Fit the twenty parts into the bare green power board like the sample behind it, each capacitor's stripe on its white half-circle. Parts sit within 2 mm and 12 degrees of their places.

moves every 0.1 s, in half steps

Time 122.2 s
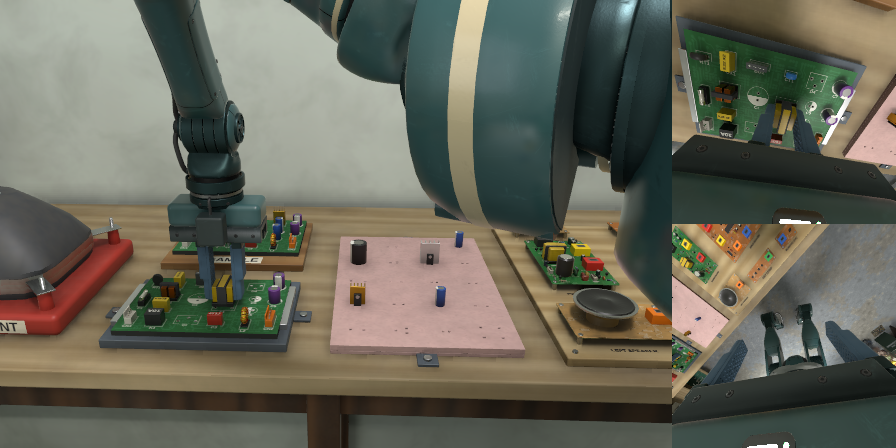C521 R619506364500600499583500444110e668462308 L465591416500600499600500494025e464476372

L500506500
L500506500
hold
hold
L500502500500500500509
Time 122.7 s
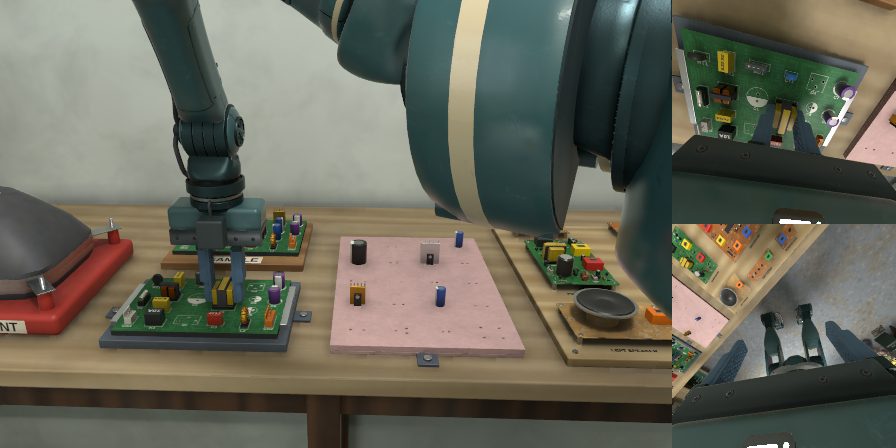C521 R619506364500600499583500444110e668462308 L465592416500600499600500494025e464476372

hold
hold
hold
hold
hold
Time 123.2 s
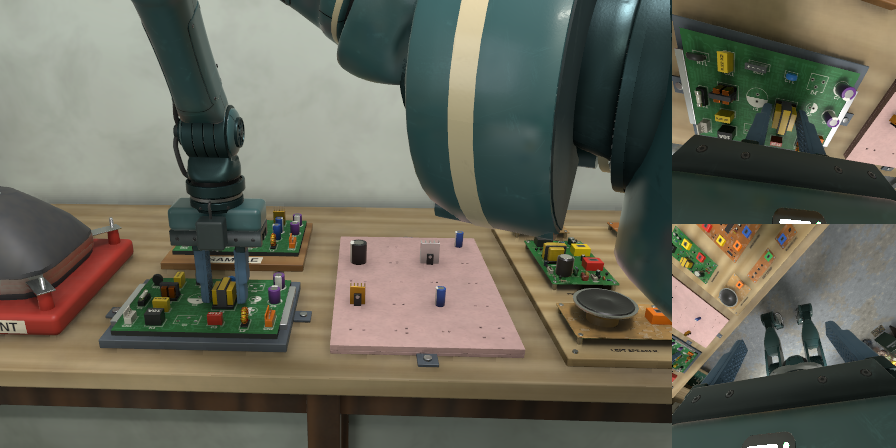C521 R619506364500600499583500444110e668462308 L465593416500600499600500494035e464476372

L500482500
L500462500
L506440500
L513428501500502500494
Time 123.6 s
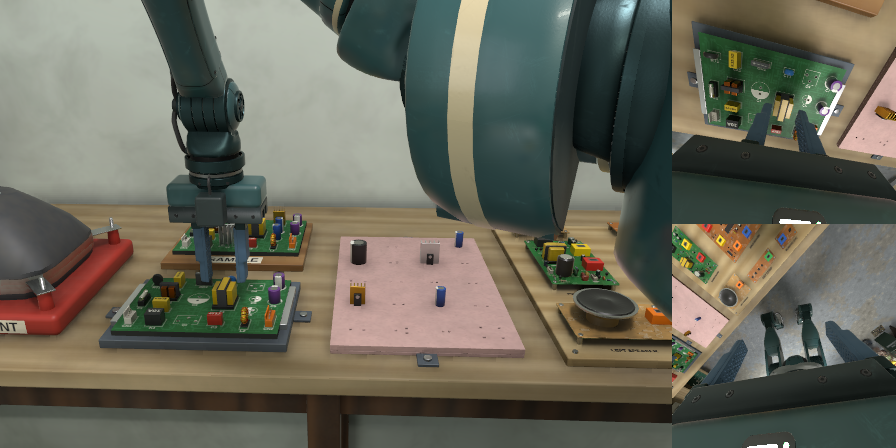C521 R619506364500600499583500444110e668462308 L466583416499600499600500494035e465472369

L538448502500516500500
L562478502500532500500
L574496505500556500500e511496512
L577500507500576500500e505506515
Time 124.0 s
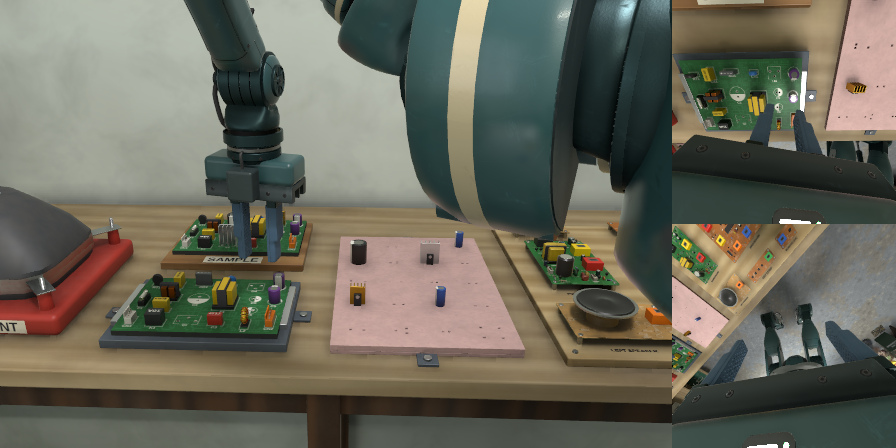C521 R619506364500600499583500444110e668462308 L479578417499600500593501463029e468467367

L578500506500588500500e498514514
L577502505500592500500e494520516
L577506505500592500500e491526522
L575512506499592499500e492534527
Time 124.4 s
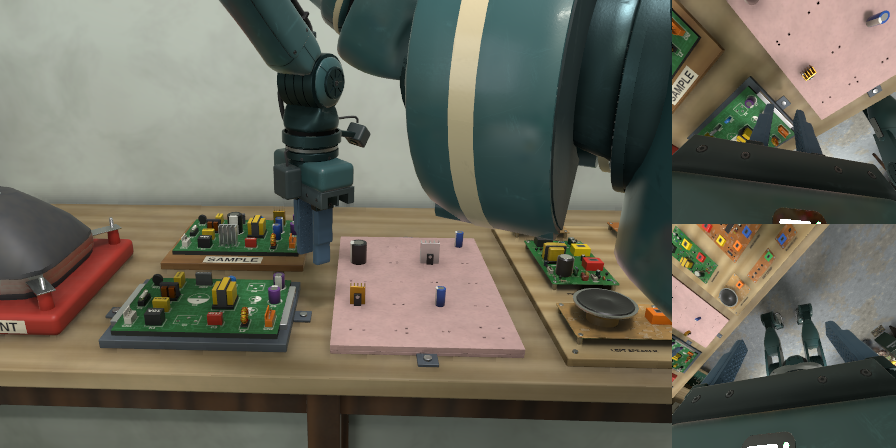C521 R619505364500600499583500444110e668462308 L496579418499600500548500412029e467471371

L571522505499588499500
L564532504500578500500
L545534503500558500500
L526534502500536500500
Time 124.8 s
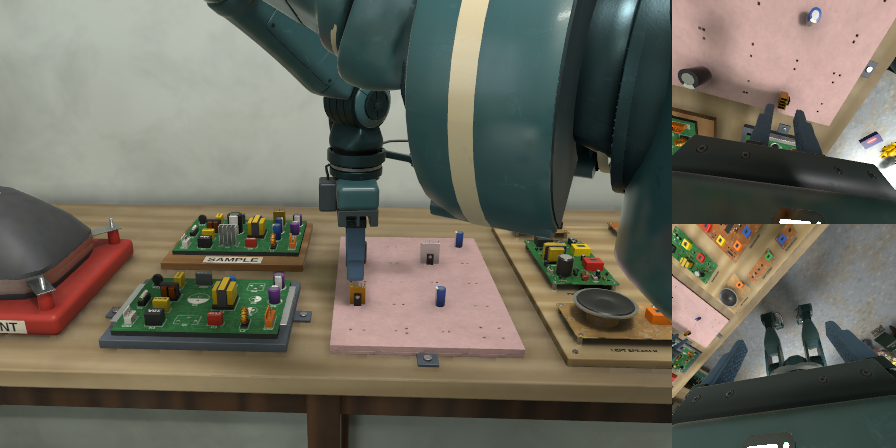C521 R619506364500600499583500444110e668462308 L507585419499600499498499400029e465482378

L510522501501516499500
hold
hold
hold
hold
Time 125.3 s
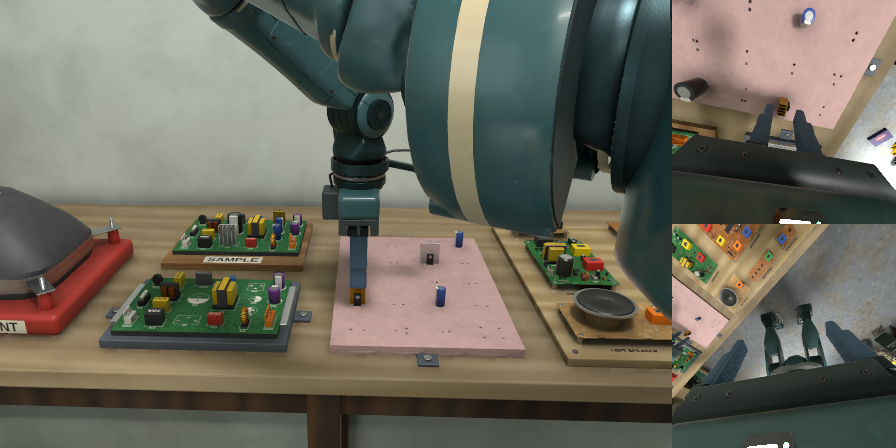C521 R619506364500600499583500444110e668462308 L508587419500600500494500400029e465484380

L500514500
L500528500
L501536501
L499532501
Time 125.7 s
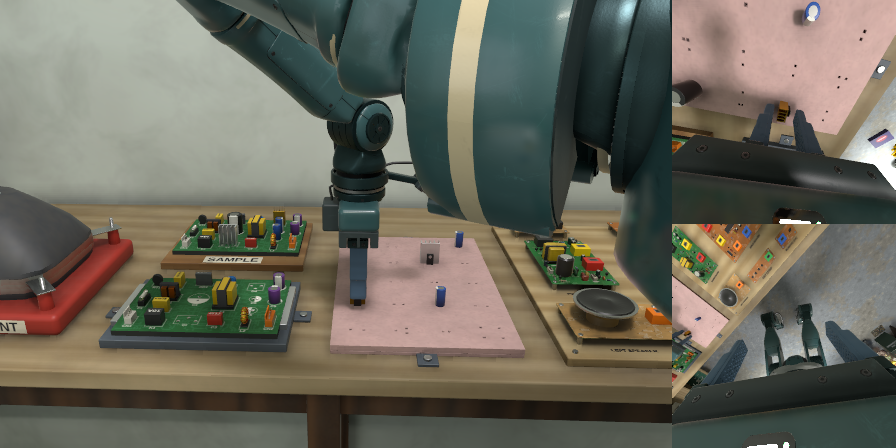C521 R619506364500600499583500444110e668462308 L508592419500600500495500400029e464489381

L500520500
L500508500500500500483
L500502500
hold
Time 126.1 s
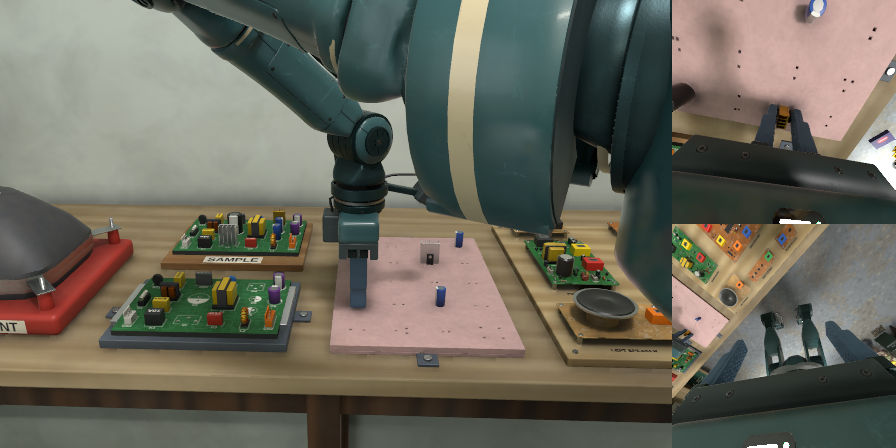C521 R619506364500600499583500444110e668462308 L508595419500600500494500400016e464491382

hold
hold
L500500500500500500495
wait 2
L500490500
L497478500
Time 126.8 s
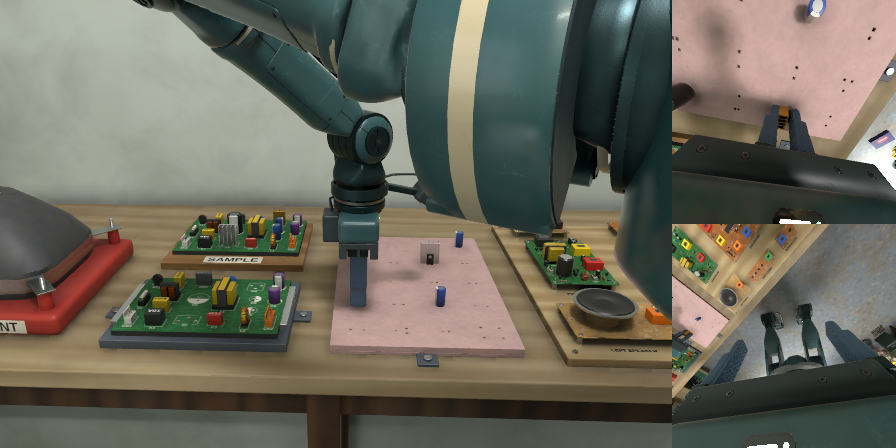C521 R619506364500600499583500444110e668462308 L508594419500600500495500400016e464490382

L483458504
L462444509
L430448518
L402462525
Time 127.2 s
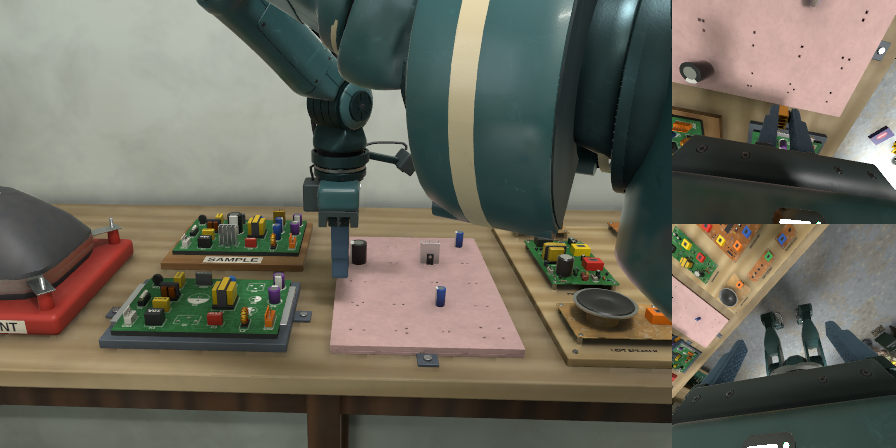C521 R619506364500600499583500444110e668462308 L500584421500600500494500400016e465480376

L388482528
L387498527
L410520522
L440538516
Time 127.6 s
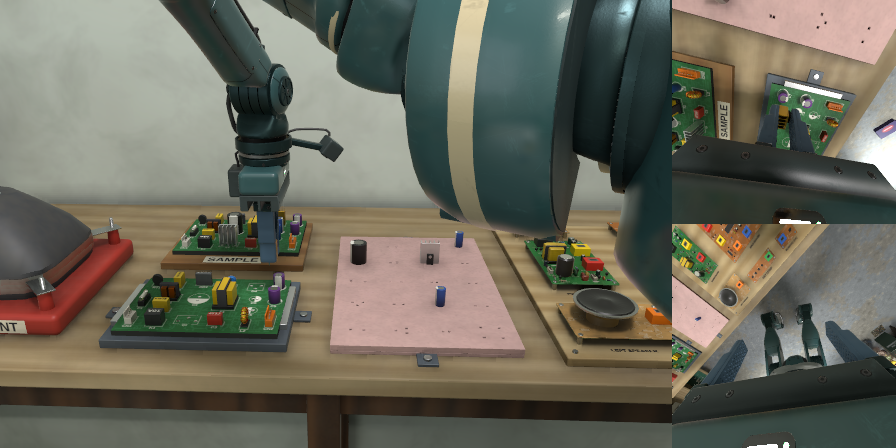C521 R619506364500600499583500444110e668462308 L477583427501600500495500400016e462480371

L471542509
L490536502
L500520500
L500506500
